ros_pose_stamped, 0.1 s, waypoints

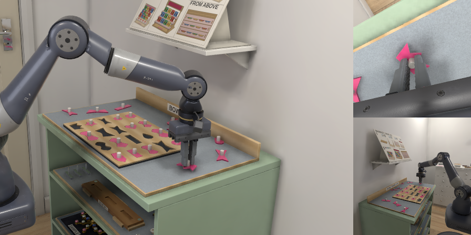R 536 -287 37, 0 1 -100, -99 15 0, 11. Base. Camera -185 -1150 568, 58 74 -34, 80 -60 5
pose: {position: {x: 0.5360, y: -0.2869, z: 0.0368}, orientation: {x: -0.652, y: 0.758, z: 0.001, w: 0.003}}
gripper: {position: 0.0112}
base: {forward: 0.0000, left: 0.0000, turn_left: 0.000}

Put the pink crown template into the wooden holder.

pose: {position: {x: 0.5241, y: -0.2529, z: 0.0568}, orientation: {x: -0.745, y: 0.667, z: 0.002, w: 0.003}}
gripper: {position: 0.0072}
base: {forward: 0.0008, left: 0.0007, turn_left: 0.000}
